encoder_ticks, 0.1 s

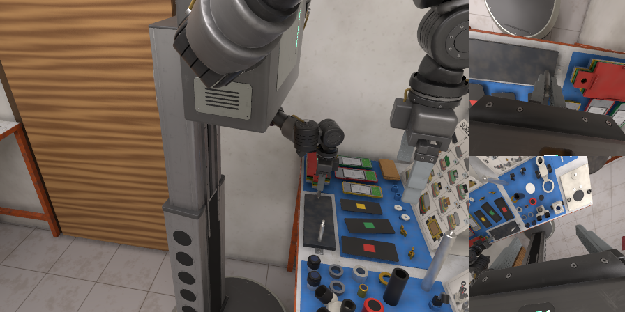R joints 133 34 -123 138 -60 18 -171, 380 -240 481, 0 0 -100, 0 -100 0, 110. L joints -19 17 -31 117 60 -94 158, 241 256 71, 0 0 -100, -6 100 0, 11. Torso joints 930. Base. Camera 267 -738 775, -28 80 -53, 94 34 1
3562,2439,646,3623,1364,2257,97,110,1834,2236,1699,3376,2728,976,3847,11,930,0,0,2048

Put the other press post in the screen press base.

3562,2439,645,3622,1364,2257,97,110,1830,2221,1713,3365,2731,987,3826,0,930,0,0,2048
